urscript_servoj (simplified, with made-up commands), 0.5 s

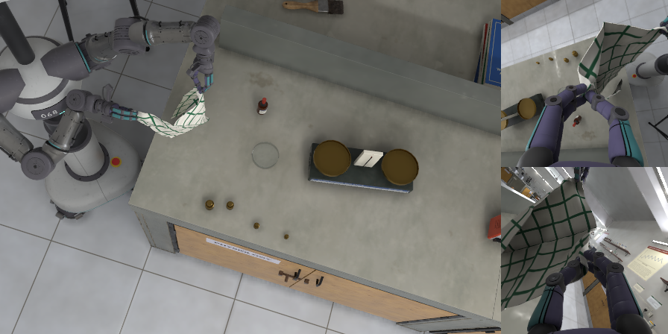R joints 65 -14 103 114 -22 75 -75, 267 196 1130, 72 66 21, 32 -58 75, 0, tips 0 -4 98, 8 4 98, -8 5 98. L joints 154 14 -59 43 46 -106 -20, 322 376 1240, 40 -26 -88, -86 -45 -26, 0, tips 0 6 96, 8 -3 97, -8 -2 97. Torso joints 309. Camera 897 75 2622, -22 22 -95, 47 88 9
right: servoj([1.1368, -0.2458, 1.8050, 1.9977, -0.3813, 1.3086, -1.3080])
right: rq_move(255)
right: set_thumb([0.000, -0.004, 0.098])
right: set_index([0.008, 0.004, 0.098])
right: set_middle([-0.008, 0.005, 0.098])
left: servoj([2.6950, 0.2508, -1.0384, 0.7571, 0.8009, -1.8587, -0.3425])
left: rq_move(255)
left: set_thumb([0.000, 0.006, 0.096])
left: set_index([0.008, -0.003, 0.097])
left: set_middle([-0.008, -0.002, 0.097])
set_torso([0.309])

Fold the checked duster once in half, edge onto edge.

right: servoj([1.2012, -0.3229, 1.9565, 1.9638, -0.0898, 1.3647, -1.1546])
right: rq_move(253)
right: set_thumb([0.000, 0.009, 0.092])
right: set_index([0.008, -0.005, 0.094])
right: set_middle([-0.008, -0.005, 0.094])
left: servoj([2.6974, 0.1764, -1.1232, 0.9612, 0.6823, -1.5957, -0.6022])
left: set_thumb([0.000, -0.001, 0.093])
left: set_index([0.008, 0.003, 0.094])
left: set_middle([-0.008, 0.004, 0.094])
